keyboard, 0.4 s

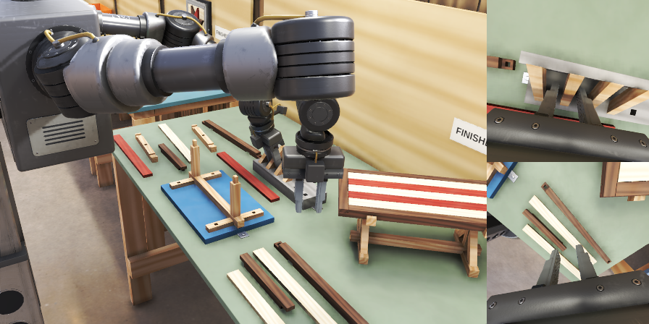R 134 506 797, 0 100 0, 100 0 1, 28. L 101 658 1289, 30 94 17, 49 0 -87, 31. Base. Camera 714, 0 46 89, 100 -1 0

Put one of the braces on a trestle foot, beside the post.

L> r1 x30
